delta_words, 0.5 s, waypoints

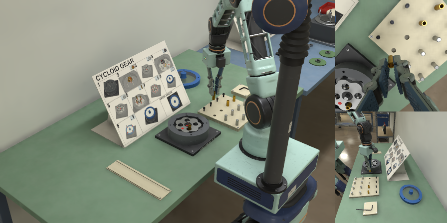R 189 941 1600, 0 100 1, 94 0 34, 11. Base. Camera 1064, 0 55 84, 100 0 0

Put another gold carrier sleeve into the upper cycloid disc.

R left 102 down 3 near 91 tipaway 0 close 11
